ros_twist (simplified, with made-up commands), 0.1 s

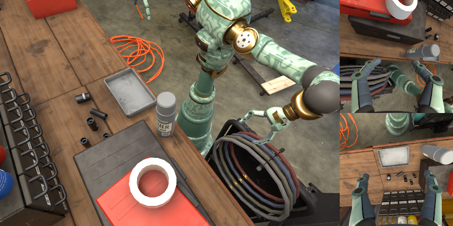R 356 -39 431, 0 0 -100, 0 100 0, 83, tips 0 -50 96, 0 49 97. L 308 457 365, 54 -25 -81, 8 -94 34, 48, tips 0 30 96, 0 -29 97. Camera 615 538 815, -30 -43 -85, -86 51 4

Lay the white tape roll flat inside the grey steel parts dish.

right_twist: {linear: {x: 0.000, y: 0.000, z: 0.000}, angular: {x: 0.00, y: 0.00, z: 0.00}}
right_gripper: {position: 0.083}
right_thumb: {thumb_x: 0.000, thumb_y: 0.000, thumb_z: 0.000}
right_index: {index_x: 0.000, index_y: 0.000, index_z: 0.000}
left_twist: {linear: {x: 0.217, y: 0.011, z: -0.183}, angular: {x: 0.14, y: -0.36, z: -0.32}}
left_gripper: {position: 0.048}
left_thumb: {thumb_x: 0.000, thumb_y: 0.000, thumb_z: 0.000}
left_index: {index_x: 0.000, index_y: 0.000, index_z: 0.000}
